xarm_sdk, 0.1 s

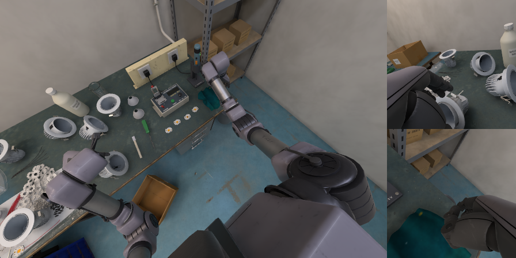R 538 -475 862, -3 34 -94, 9 -94 -34, 24, tips 40 83 86, 28 122 115, 5 123 121, -18 123 114, -42 112 97. L 537 235 996, 28 -3 -96, -57 -81 -14, 96, tips 15 12 123, 26 -105 124, 5 -106 125, -16 -106 122, -40 -102 103. Base. Camera 204 -35 1526, 28 -23 -93, -62 -78 0
right.set_servo_cartesian([538.4, -475.1, 861.9, -160.1, -0.1, 5.2])
right.set_gripper_position(217)
right.move_thumb(40.0, 82.8, 85.9)
right.move_index(27.7, 121.6, 115.2)
right.move_middle(5.0, 123.0, 120.9)
right.move_ring(-17.7, 122.5, 114.0)
right.move_little(-41.8, 111.5, 96.6)
left.set_servo_cartesian([537.4, 234.7, 995.8, -171.8, -14.3, -37.2])
left.set_gripper_position(850)
left.move_thumb(15.0, 12.0, 123.1)
left.move_index(25.9, -105.4, 124.4)
left.move_middle(5.0, -106.2, 125.3)
left.move_ring(-16.1, -106.3, 121.7)
left.move_little(-39.7, -102.0, 103.2)
base.move(0.0, 0.0, 0.0)

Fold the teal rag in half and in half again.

right.set_gripper_position(314)
right.move_thumb(44.0, 83.8, 83.9)
right.move_index(29.7, 134.6, 106.2)
right.move_middle(5.0, 138.0, 112.9)
right.move_ring(-18.7, 136.5, 105.0)
right.move_little(-42.8, 115.5, 92.6)
left.set_servo_cartesian([537.4, 234.5, 995.9, -171.7, -14.3, -37.2])
